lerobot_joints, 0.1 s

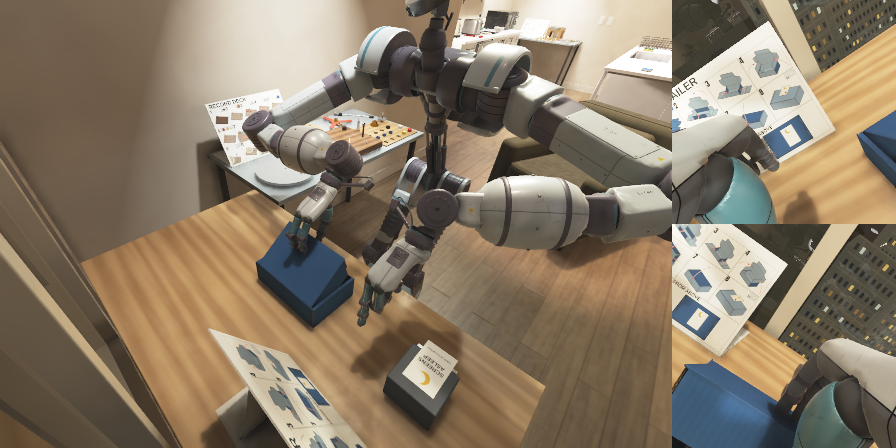R joints 79 34 -79 130 16 -96 82, 587 9 154, 17 0 -99, 98 2 17, 43, tips 21 25 153, 30 88 154, 6 89 154. L joints 93 71 -88 129 40 -65 70, 609 280 156, 0 0 -100, -100 -1 0, 78, tips 21 9 153, 21 -125 154, 9 -55 93. Torso joints 486. Base. Camera 1031 522 751, -57 -54 -62, -70 71 4
{"right_j1.pos": 79.0, "right_j2.pos": 34.5, "right_j3.pos": -79.4, "right_j4.pos": 130.0, "right_j5.pos": 16.1, "right_j6.pos": -96.5, "right_j7.pos": 82.2, "right_grip.pos": 36, "right_thumb_x.pos": 21.1, "right_thumb_y.pos": 25.1, "right_thumb_z.pos": 153.5, "right_index_x.pos": 29.6, "right_index_y.pos": 88.0, "right_index_z.pos": 154.4, "right_middle_x.pos": 5.9, "right_middle_y.pos": 88.9, "right_middle_z.pos": 154.2, "left_j1.pos": 93.5, "left_j2.pos": 71.3, "left_j3.pos": -88.3, "left_j4.pos": 128.7, "left_j5.pos": 40.4, "left_j6.pos": -64.8, "left_j7.pos": 69.8, "left_grip.pos": 66, "left_thumb_x.pos": 21.4, "left_thumb_y.pos": 8.8, "left_thumb_z.pos": 153.3, "left_index_x.pos": 21.2, "left_index_y.pos": -124.7, "left_index_z.pos": 154.3, "left_middle_x.pos": 8.8, "left_middle_y.pos": -54.6, "left_middle_z.pos": 92.6, "t1.pos": 486.3, "forward.pos": 0.0, "left.pos": 0.0, "turn_left.pos": 0.0}

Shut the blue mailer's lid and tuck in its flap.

{"right_j1.pos": 77.5, "right_j2.pos": 34.7, "right_j3.pos": -81.2, "right_j4.pos": 130.3, "right_j5.pos": 14.7, "right_j6.pos": -96.1, "right_j7.pos": 83.5, "right_grip.pos": 33, "right_thumb_x.pos": 21.5, "right_thumb_y.pos": 28.0, "right_thumb_z.pos": 153.2, "right_index_x.pos": 29.6, "right_index_y.pos": 88.5, "right_index_z.pos": 154.4, "right_middle_x.pos": 5.9, "right_middle_y.pos": 88.0, "right_middle_z.pos": 154.3, "left_j1.pos": 93.4, "left_j2.pos": 71.2, "left_j3.pos": -88.3, "left_j4.pos": 128.6, "left_j5.pos": 40.3, "left_j6.pos": -64.8, "left_j7.pos": 69.8, "left_grip.pos": 66, "left_thumb_x.pos": 21.3, "left_thumb_y.pos": 9.1, "left_thumb_z.pos": 153.6, "left_index_x.pos": 21.2, "left_index_y.pos": -124.8, "left_index_z.pos": 154.5, "left_middle_x.pos": 8.8, "left_middle_y.pos": -54.6, "left_middle_z.pos": 92.7, "t1.pos": 486.6, "forward.pos": 0.0, "left.pos": 0.0, "turn_left.pos": 0.0}
